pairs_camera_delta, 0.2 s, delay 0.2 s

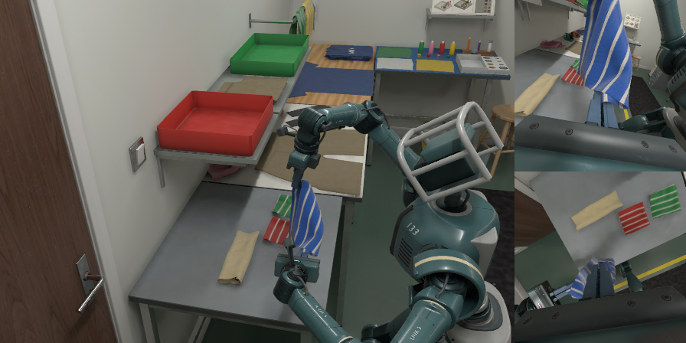R 113 33 1371, -15 80 58, 46 -46 76, 3. L 129 229 1320, 26 -23 94, 96 11 -24, 2. Base. Camera 1095, -3 -86 -51

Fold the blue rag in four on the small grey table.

R: position x=+5 y=+4 z=+26 rotation rx=-0.4 ry=-6.2 rz=-5.3 grip=-1 | L: position x=-11 y=-21 z=-15 rotation rx=-17.5 ry=-3.3 rz=+2.1 grip=-2 | base forward=+0 left=+0 turn_left=+0.0
